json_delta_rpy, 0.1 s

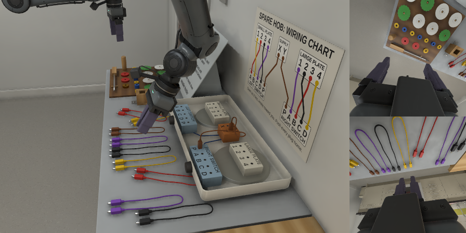R 126 -377 136, -49 11 -86, -21 -98 0, 17. L 214 238 215, 0 0 -100, 0 -100 0, 94. Base. Camera -61 -1012 589, 35 77 -54, 91 -40 1

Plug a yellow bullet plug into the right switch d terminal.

{"right": {"position": {"x": -9.2, "y": -0.9, "z": -17.3}, "rotation": {"roll": 1.0, "pitch": 4.5, "yaw": 0.1}}}
